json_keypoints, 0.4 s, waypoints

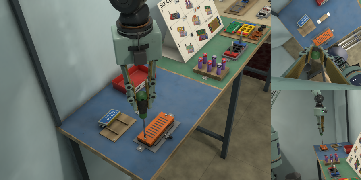R 605 112 201, 0 0 -100, -69 -73 0, 30. Base. Camera 186 601 771, 52 -58 -63, -78 -61 -8
{"arm": {"points": [605.4, 111.7, 321.0, 622.4, 130.2, 201.0, 588.1, 93.8, 200.9]}, "base": [0.0, 0.0, 0.000]}

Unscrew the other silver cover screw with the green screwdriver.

{"arm": {"points": [607.3, 112.3, 321.1, 617.1, 114.3, 201.1, 597.4, 111.2, 201.1]}, "base": [0.0, -0.1, 0.000]}
